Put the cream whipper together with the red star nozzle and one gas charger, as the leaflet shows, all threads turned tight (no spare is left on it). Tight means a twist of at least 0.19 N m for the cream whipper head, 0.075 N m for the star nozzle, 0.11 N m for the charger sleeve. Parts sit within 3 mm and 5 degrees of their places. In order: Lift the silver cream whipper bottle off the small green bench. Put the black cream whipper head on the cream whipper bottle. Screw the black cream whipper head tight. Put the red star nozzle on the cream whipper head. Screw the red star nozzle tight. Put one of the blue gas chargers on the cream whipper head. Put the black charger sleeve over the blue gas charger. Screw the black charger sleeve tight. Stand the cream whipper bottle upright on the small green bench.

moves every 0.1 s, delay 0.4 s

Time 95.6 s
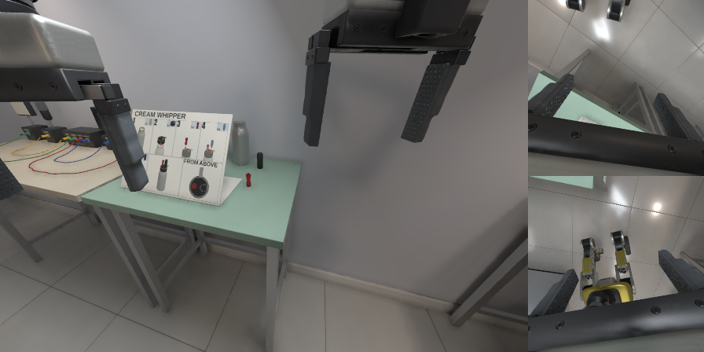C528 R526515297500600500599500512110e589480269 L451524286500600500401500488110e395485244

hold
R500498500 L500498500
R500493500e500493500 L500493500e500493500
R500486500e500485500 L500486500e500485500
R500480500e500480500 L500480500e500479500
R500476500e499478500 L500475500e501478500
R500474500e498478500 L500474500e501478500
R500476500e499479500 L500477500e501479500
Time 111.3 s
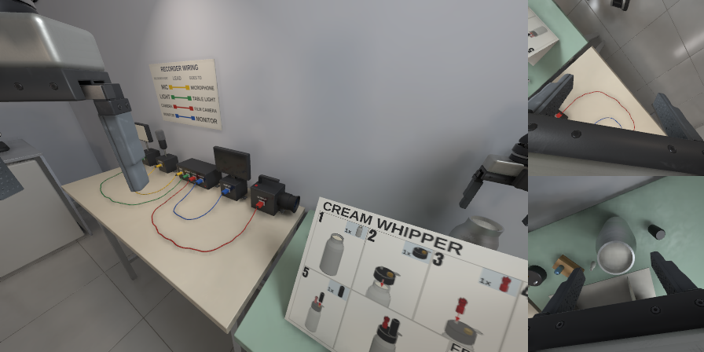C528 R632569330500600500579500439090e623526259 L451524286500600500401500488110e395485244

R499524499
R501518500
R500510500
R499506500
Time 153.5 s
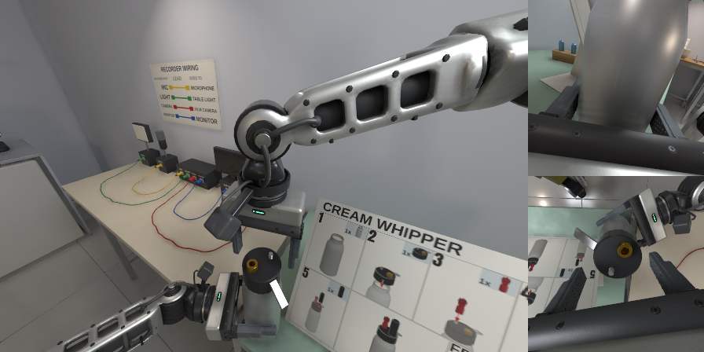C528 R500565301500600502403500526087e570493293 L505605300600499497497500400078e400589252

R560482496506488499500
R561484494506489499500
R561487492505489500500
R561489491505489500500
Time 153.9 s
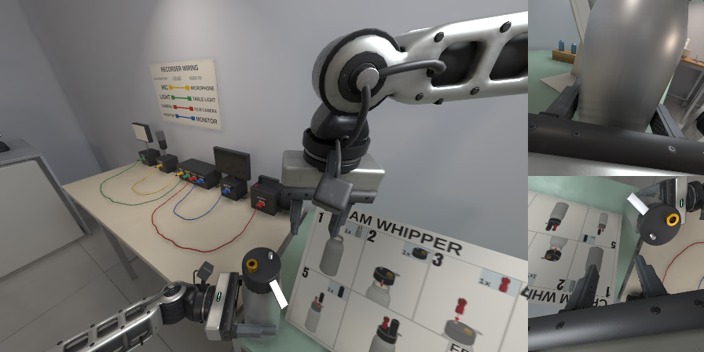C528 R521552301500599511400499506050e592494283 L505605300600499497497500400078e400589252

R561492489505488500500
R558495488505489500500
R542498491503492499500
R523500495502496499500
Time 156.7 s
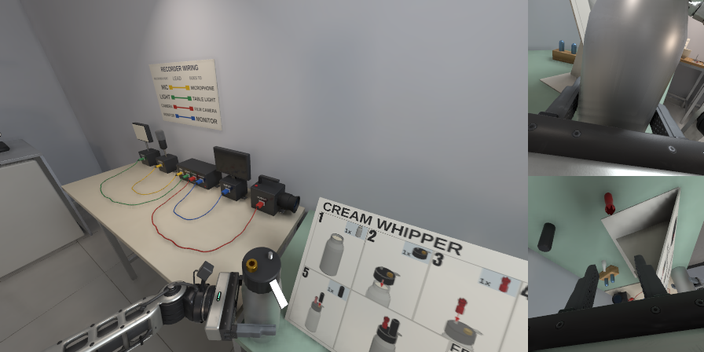C528 R631583271460585533436500423050e614554195 L505605300600499497497500400078e399589252

R499511500
R500502500500499500500
R500499500
hold
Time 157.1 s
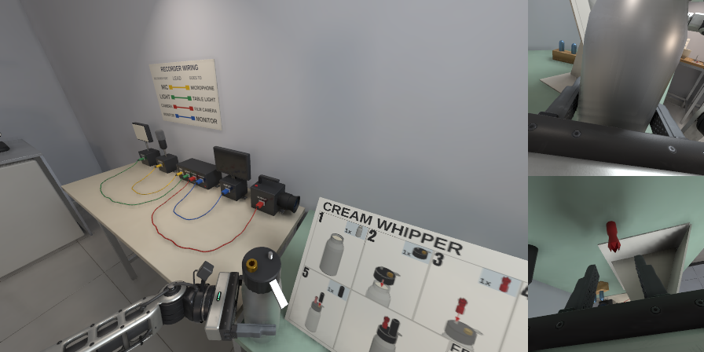C528 R632604270450581530447500415050e614560198 L505605300600499497497500400078e399589252

R499506501
R495518503
R493526505
R493526504
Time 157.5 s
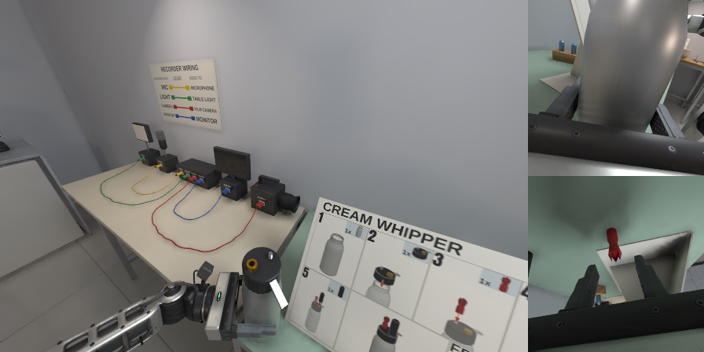C528 R632607271449581530450500414050e614560198 L505605300600499497497500400078e399589252

R494523503e497510502
R494519503
R496514503
R498508502
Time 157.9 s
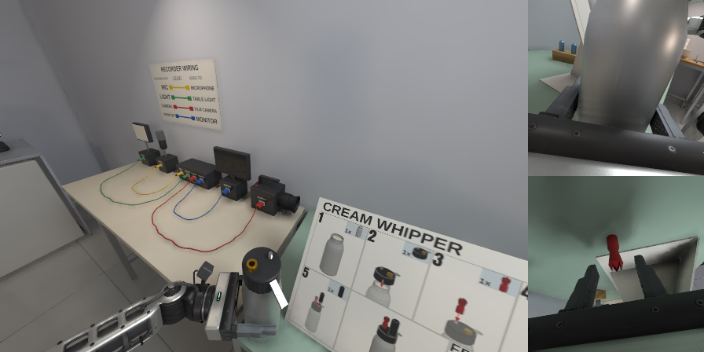C528 R630613272449581529449500414050e613562199 L505605300600499497497500400078e400589252

R499504501
hold
hold
R500500499500500500460
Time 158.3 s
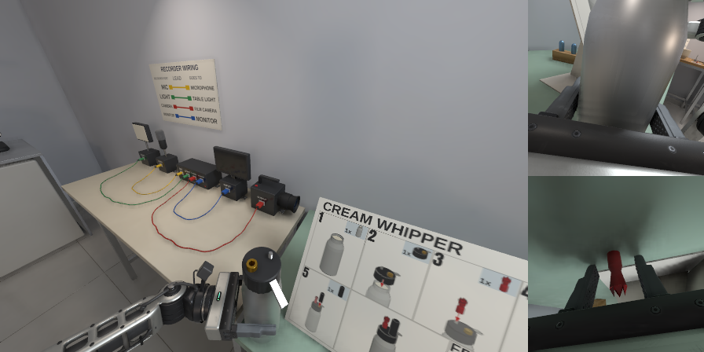C528 R627621273449581529449500414050e613565200 L505604300600499497497500400078e399589252

R500500499500500500460
R500500500500500500460
hold
R500498500
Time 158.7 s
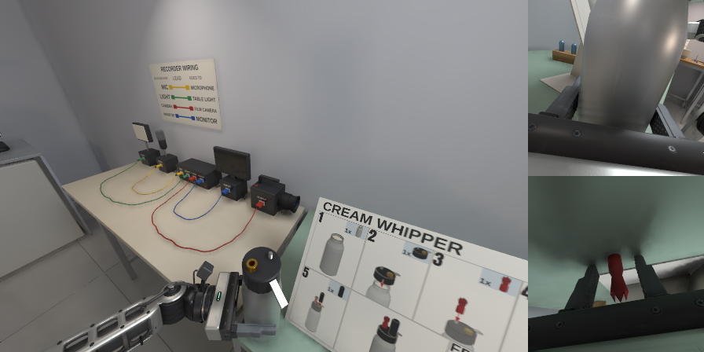C528 R627622273449581530449500414050e613565200 L505604300600499497497500400078e399589252

R501484501
R503467503500498500500e504491500
R507455510500497500500e510487508
R510451516500496500500e515484516
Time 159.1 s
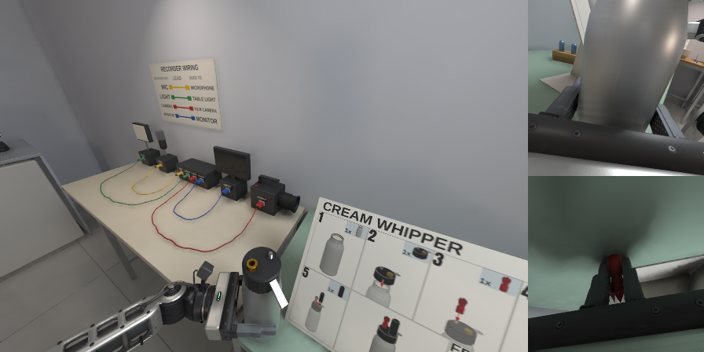C528 R627622273449581530449500414017e613565200 L505604300600499497497500400078e400589252

R509449520500496501500e517483521
R507449522500497501500e516484523
R503449524500497500500e516478523
R497449525500496500500e515474523
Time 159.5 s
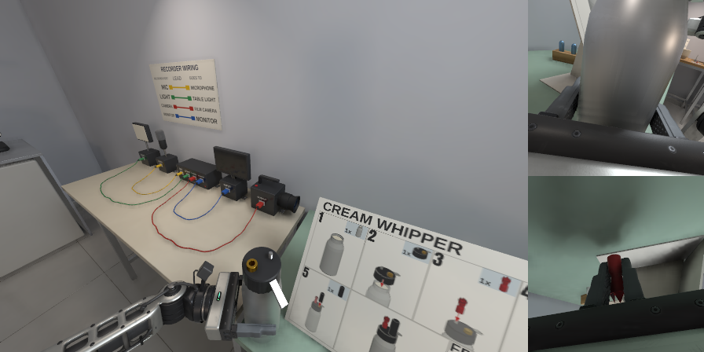C528 R629610275449581529451500413017e615562201 L505604300600499497497500400078e400589252

R489450524500496500500e512475521
R483452523500496500500e509477519
R475456522500495500500e507483519
R467460521500495501500e506490521
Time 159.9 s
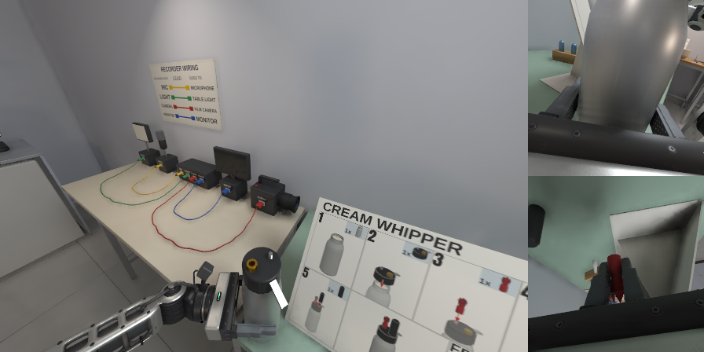C528 R632588284447581526456500410017e622554210 L505604300600499497497500400078e399589252

R460464518500495501500e504497519
R455469515500495500500
R451474512501495500500
R449479510500495501500
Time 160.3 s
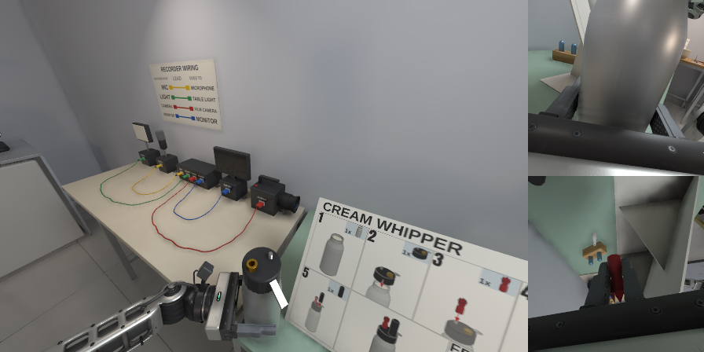C528 R625568294446581522462500408017e626544219 L505605300600499497497500400078e400589252

R447483508500495501500
R445486507500495501500
R444490506500496501500
R444493505501496500500
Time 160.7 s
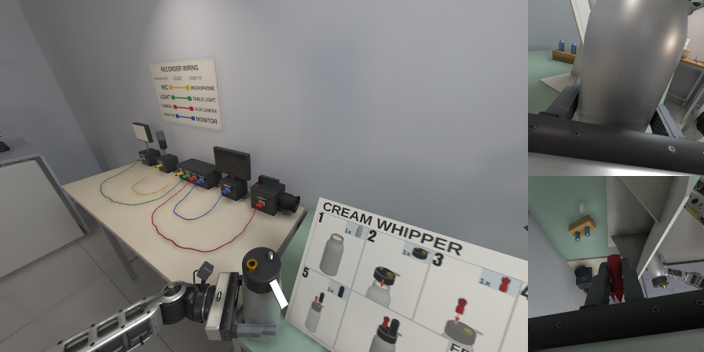C528 R606555301445581518468500405017e627542227 L505605300600499497497500400078e400589252

R443495503501496500500
R443497502500495501500
R443500501500495501500
R443501501500496501500
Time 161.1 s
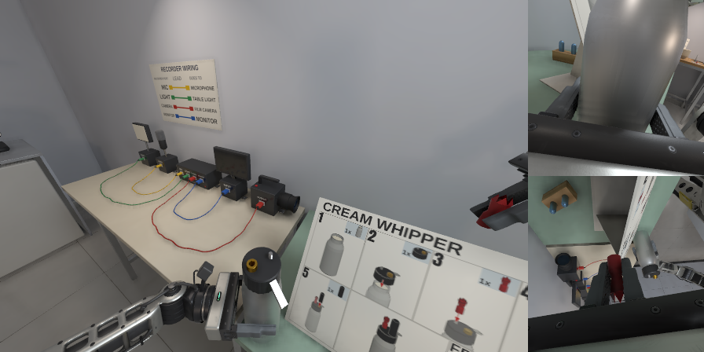C528 R583548304443581514475499403017e628539235 L505605300600499497497500400078e400589252

R443503500500496501500
R443505500500496501500e489488538
R444507500501496500500e485486541
R444508500501496500500e481486543
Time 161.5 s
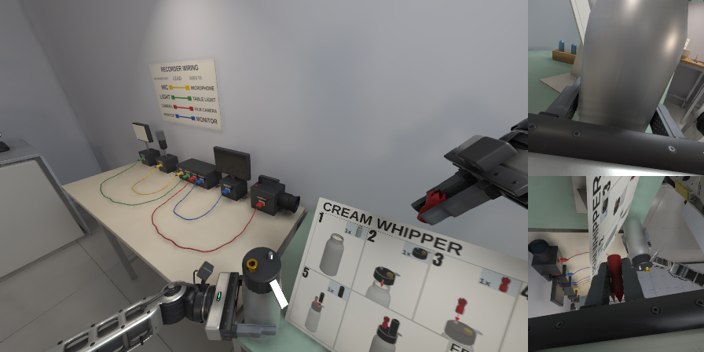C528 R558547304443581510482500402017e627535246 L505605300600499497497500400078e400589252

R444511499500496501500e476487544
R444513498500496501500
R447516498501496501500
R451519499501495501500
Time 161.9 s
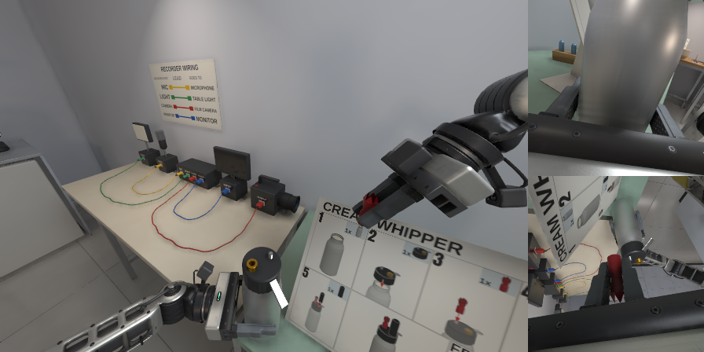C528 R534549304442581507488500401017e622530263 L505604300600499497497500400078e400589252

R464521499500496500500
R478520500500497500500
R491513501
R498506501
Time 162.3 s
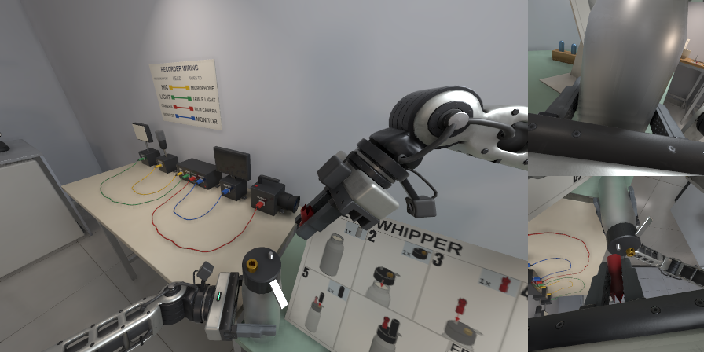C528 R511555303442581503494500400017e611525282 L505605300600499497497500400078e400589252

R500501500
hold
hold
R500503501
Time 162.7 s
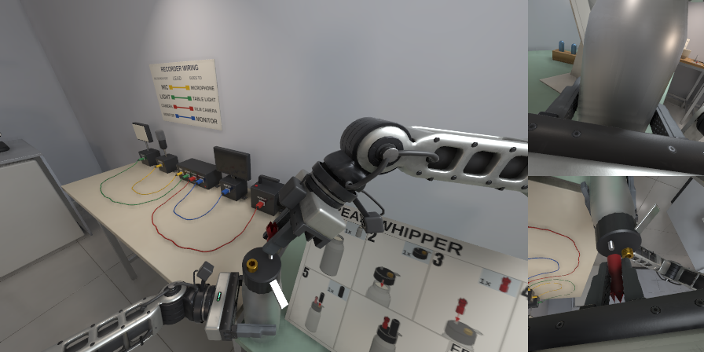C528 R500562302441581500499499400017e603526291 L505605300600499497497500400078e400589252

R499506502
R499509501
R500509500
R501509500
R500508500e502500499
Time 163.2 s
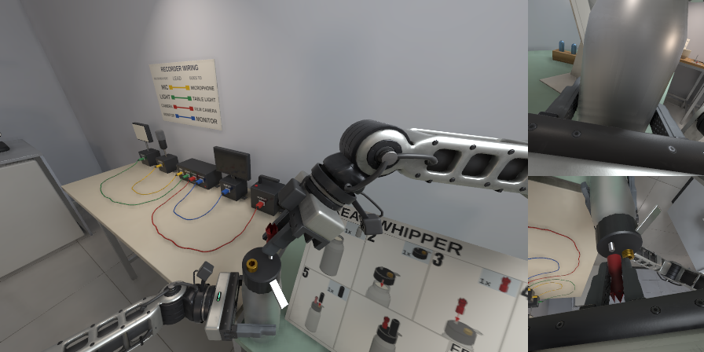C528 R500563302441581500499500400017e603527291 L505605300600499497497500400078e400589252

R500505500
hold
hold
R500502500500500500516
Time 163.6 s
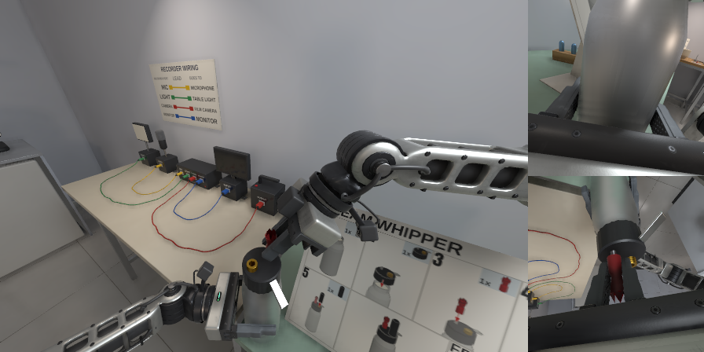C528 R499567303441581500499500400017e603528291 L505605300600499497497500400078e400589252

hold
hold
hold
R500492500
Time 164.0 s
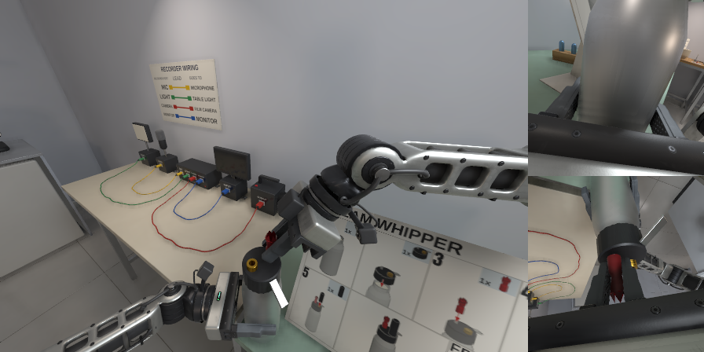C528 R499567303441581500499500400017e603528291 L505604300600499497497500400078e400589252

R500477500
R500467500500499499500
R500466500500498499500
R500474499500492498500
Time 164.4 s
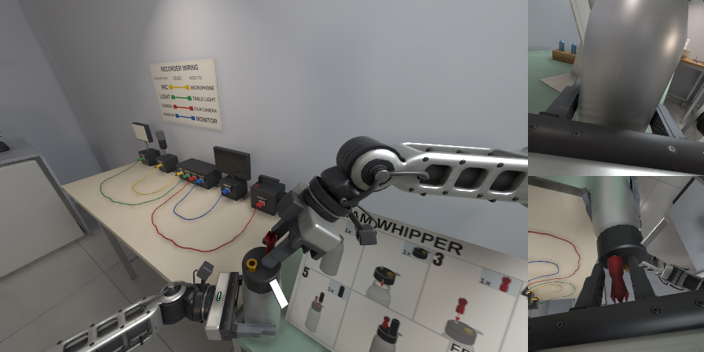C528 R499568303441581500499500400033e603528291 L505604300600499497497500400078e399589252

R500486496501480496500
R498496493501470494500
R494501490502464493500e471498520
R490503488503462493500e464496522
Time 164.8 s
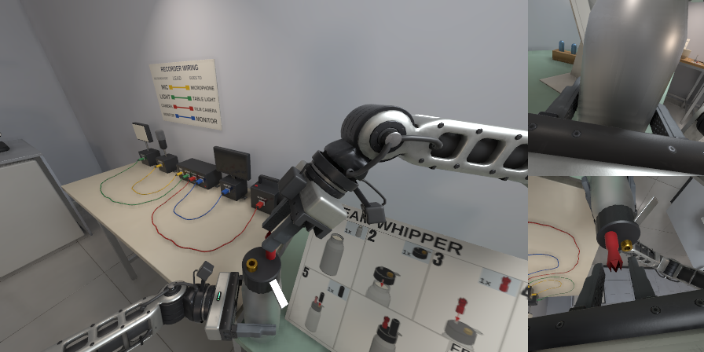C528 R499556303442581500500500400033e602523291 L505604300600499497497500400078e400589252

R487504487505460493500e459496522
R487505487506460493500e456497520
R487505488507460494500e456496516
R488505490507459496500e458496512
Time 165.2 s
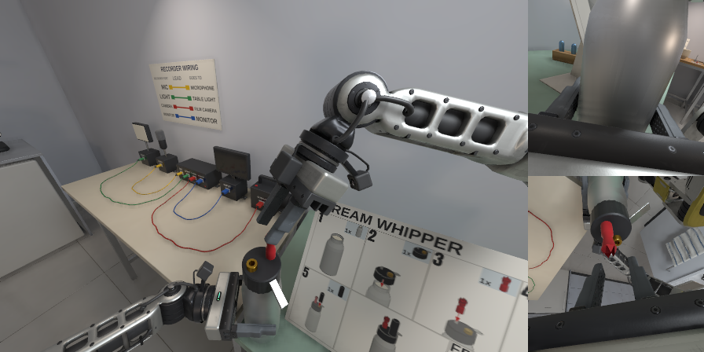C528 R498553300452586480538500408033e594522297 L505604300600499497497500400078e399589252

R490505492508458497500
R493505495509458498500
R495504497509457499500
R498503500509456501500e478488499
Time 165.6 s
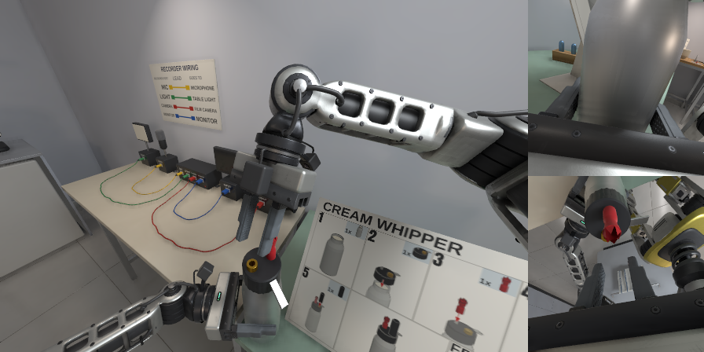C528 R493555294478592467583500445033e575521305 L505604300600499497497500400078e400589252

R501502504510455502500e489478495
R506500508510455504500e499479494
R512498511508454506500e510484494
R518496515507454507500e521494496
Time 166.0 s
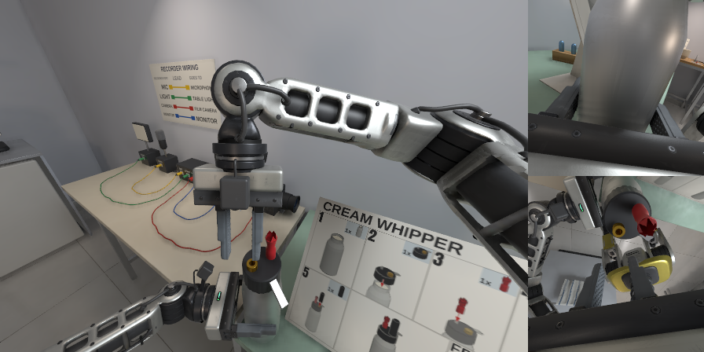C528 R490556292501596472600500504033e560520308 L505604300600499497497500400078e400589252

R523494519506454508500e530505498
R522495518505459507500e531510498
R516499513503468506500e523512499
R508507507501479504500e515512500
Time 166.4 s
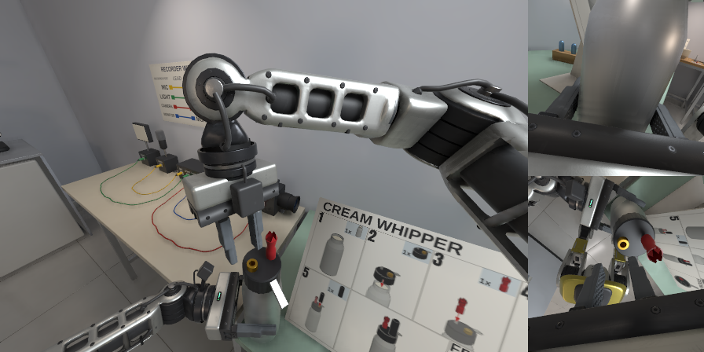C528 R492557295509599489576501565033e559512306 L505604300600499497497500400078e400589252

R503517503500490502500
R501524501
R500523499
R500517499
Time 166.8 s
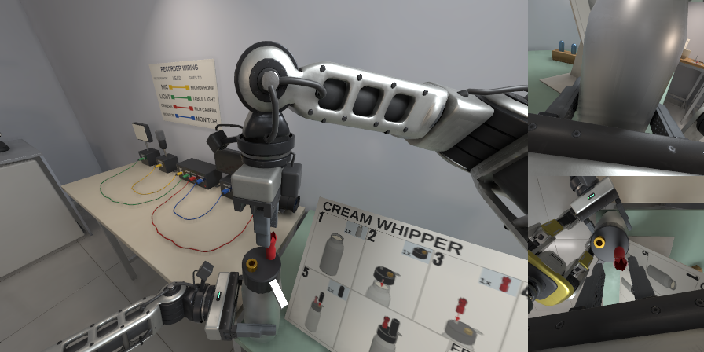C528 R500555302501600500527500596033e570515305 L505604300600499497497500400078e399589252

R500510500
R500505500
hold
hold
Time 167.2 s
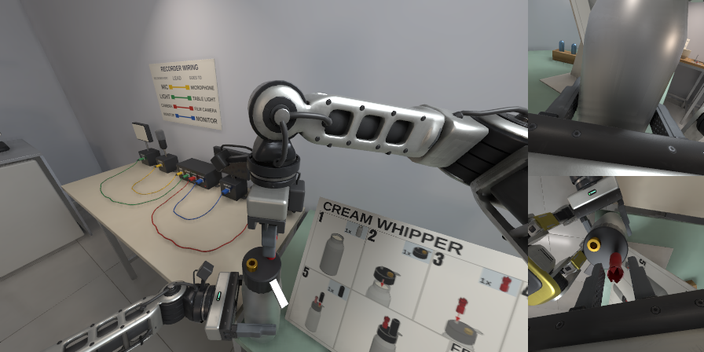C528 R501563303500600500518501598033e573521306 L505604300600499497497500400078e399589252

hold
R500499500500501500482
R500500500500505500500
R500500500500519500500
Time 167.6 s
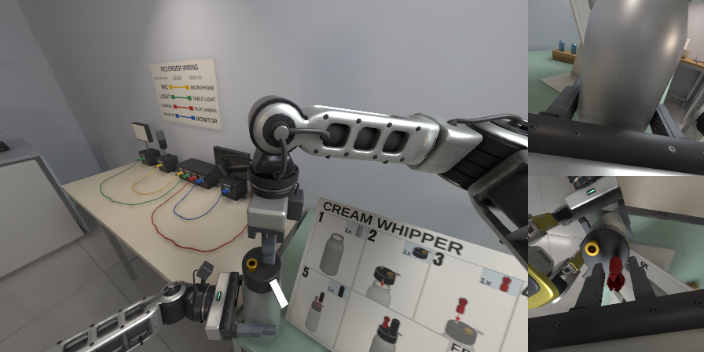C528 R501566302500600500518500598033e573522306 L505604300600499497497500400078e399589252

R500501500500534500500
R500501500500546500500e501489497
R500501500500553499494
R500501500500556500500
R500501500500556500500
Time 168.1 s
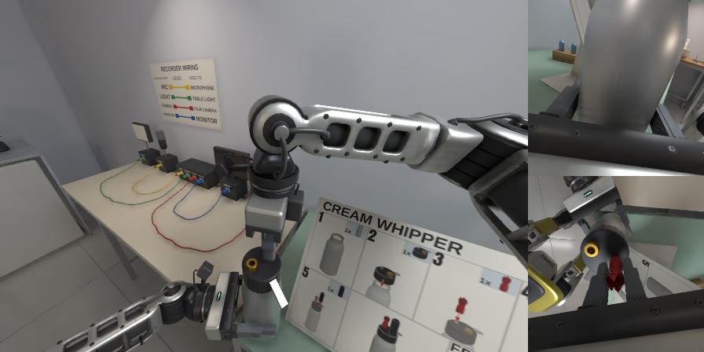C528 R501566303500600500530500595020e573522306 L505604300600499497497500400078e399589252

R500501500500556500500
R500501500500556500500e500490497
R500501500500556500500
R500501500500556500500e500488496
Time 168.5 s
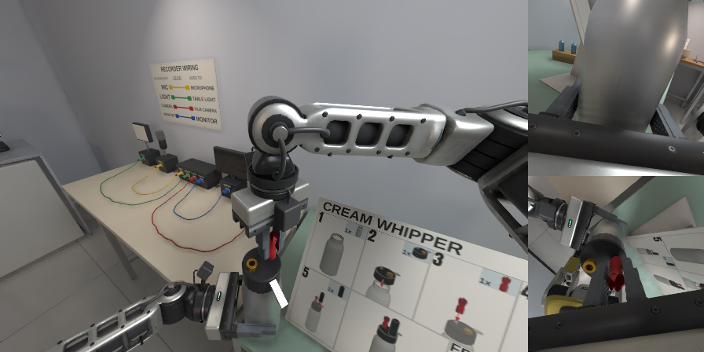C528 R501566303500600500586500550020e573518305 L505604300600499497497500400078e399589252

R500501500500556500500
R500501500500556500500
R500501500500556500500e499488495
R500501500500556500500
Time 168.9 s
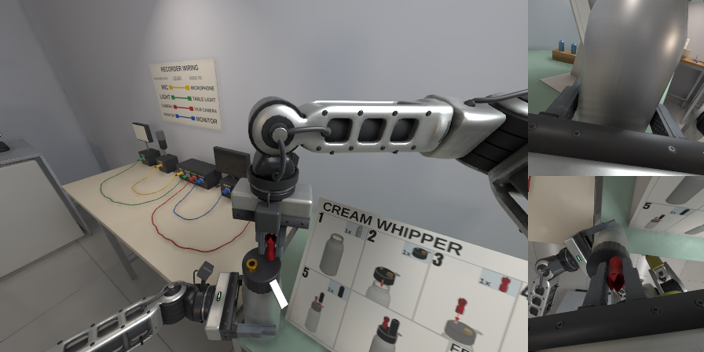C528 R501567303500600500596500471020e574514304 L505605300600499497497500400078e400589252

R500501500500556500500
R500501500500556500500e498486494
R500501500500556500500
R500501500500556500500
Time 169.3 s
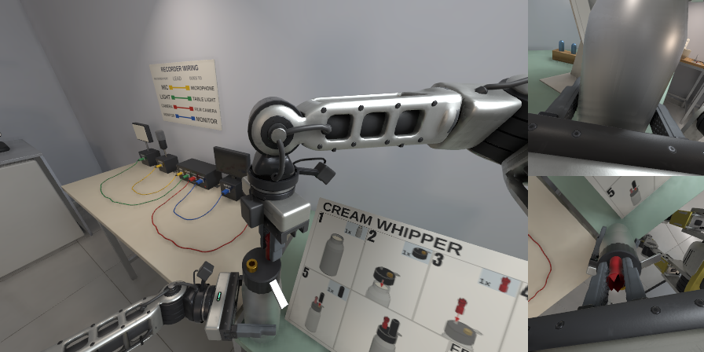C528 R501567303500600500544500410020e574509302 L505605300600499497497500400078e400589252

R500501500500556500500
R500501500500556500500e496485492
R500501500500556500500
R500501500500556500500
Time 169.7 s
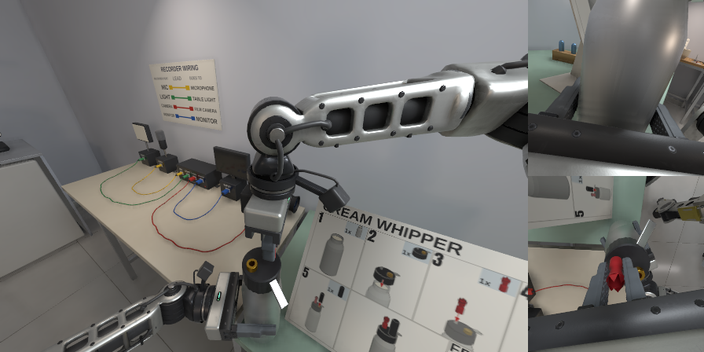C528 R501567303500600500464500407020e573503299 L505605300600499497497500400078e400589252

R500501500500556500500e495484490
R500501500500556500500
R500501500500556500500
R500501500500556500500
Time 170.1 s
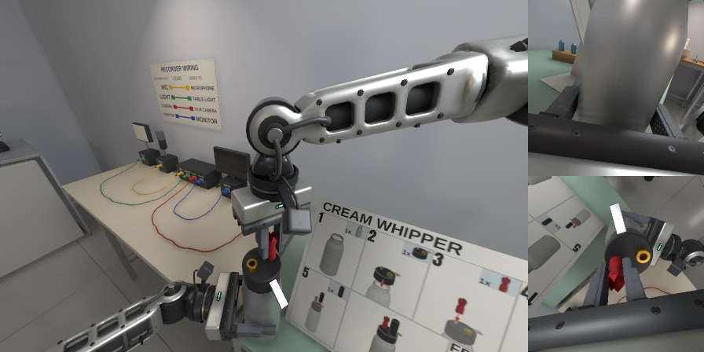C528 R501567303500600500407500463020e572497296 L505605300600499497497500400078e400589252

R500501500500556500500
R500501500500555500500e490482486
R500501500500547500500
R500501500500536500500
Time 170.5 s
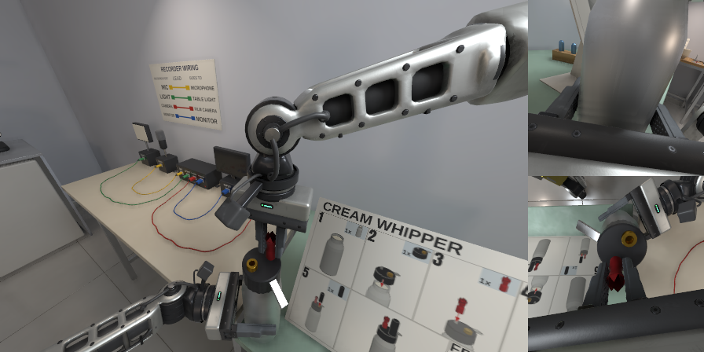C528 R501566303500600500410500543020e570491292 L505604300600499497497500400078e399589252

R500501501500521500500
hold
hold
hold
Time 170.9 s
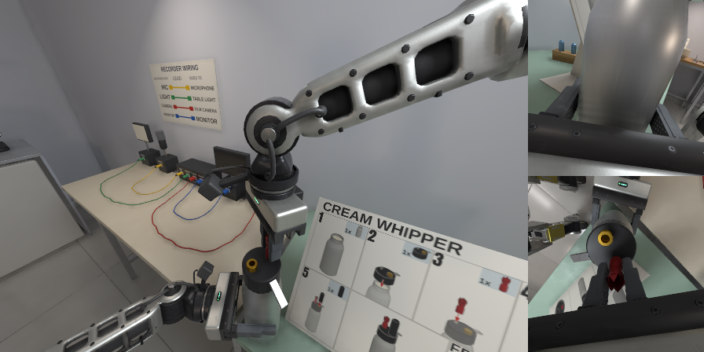C528 R501567303500600500466500594020e566484286 L505605300600499497497500400078e400589252

R500501500500498500513
R500501500500495500500
R500500500500481500500
R500499500500465500500
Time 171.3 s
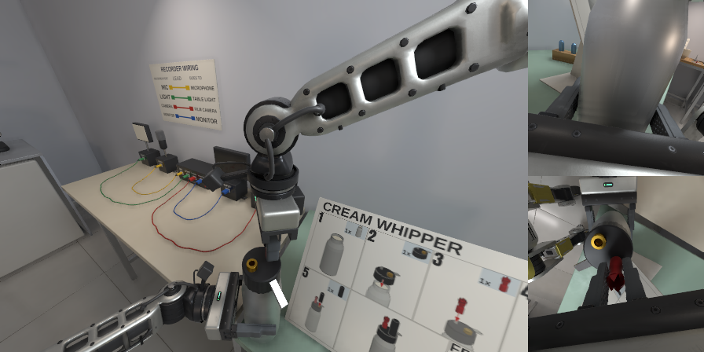C528 R501567303500600500484500599020e565482285 L505605300600499497497500400078e399589252

R500499500500454500500
R499500500500448500500
R500500500500445500500
R500500500500445500500
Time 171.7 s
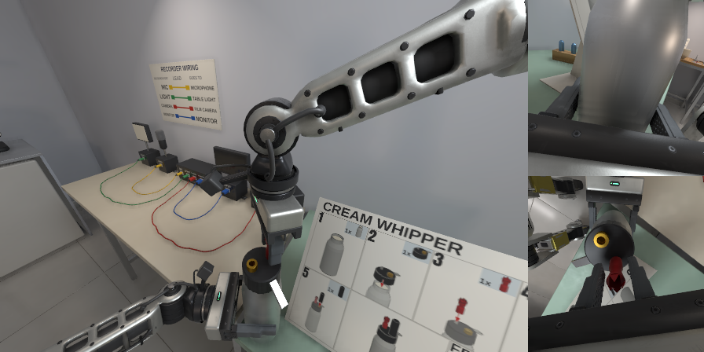C528 R501567302500600499466500594033e566483286 L505605300600499497497500400078e399589252

R500500500500445501500e506514509
R500500500500445501500
R500500500500445500500
R500500500500445500500
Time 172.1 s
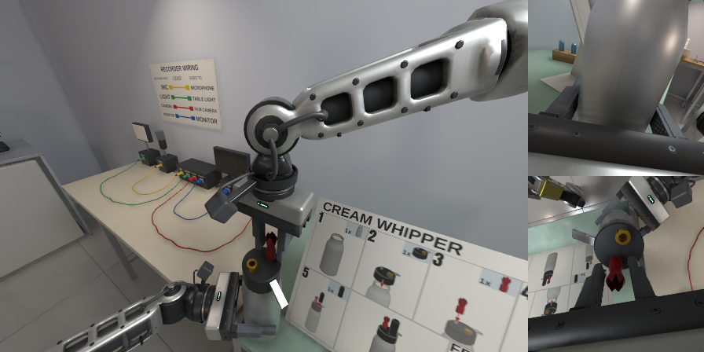C528 R501567303500600500410501544033e569490292 L505605300600499497497500400078e399589252

R500500500500445500500
R500500500500445500500e503512507
R500500500500444500500
R500500500500444500500
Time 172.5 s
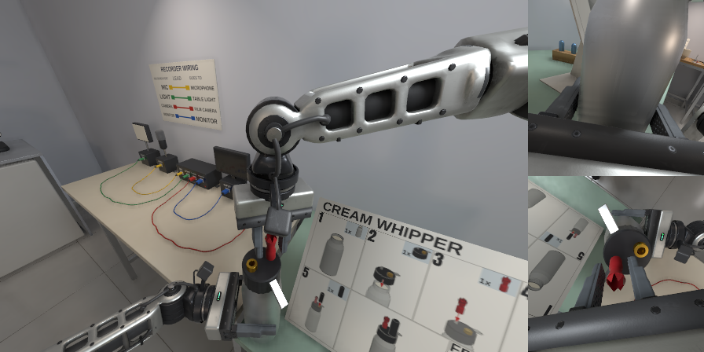C528 R501566303500600500406500466033e572497296 L505604300600499497497500400078e399589252

R500501500500445500500
R500501500500445500500e501511505
R500500500500445500500
R500500500500445500500
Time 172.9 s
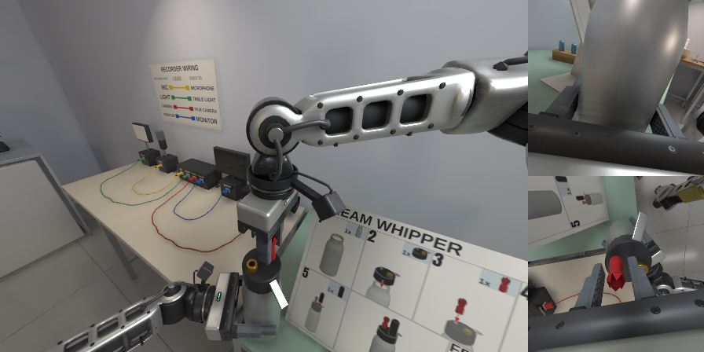C528 R501567303500600500461500408033e573503299 L505605300600499497497500400078e400589252

R500500500500445500500
R500500500500445500500e501509503
R500500500500445500500
R500500500499446500500
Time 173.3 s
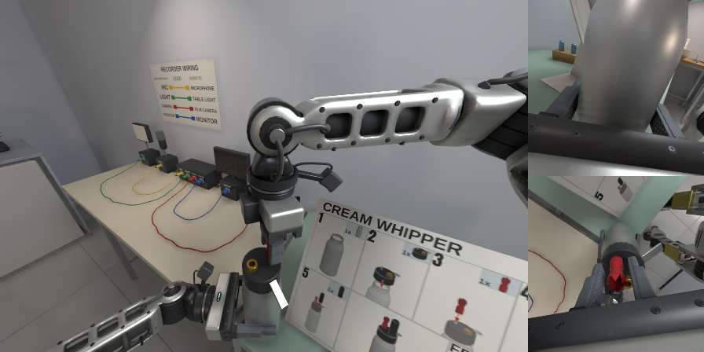C528 R501567303500600500540500408033e573508302 L505605300600499497497500400078e400589252

R500500500499454500500
R500500500500464500482
R500500500501480500500
R500500500500497500500
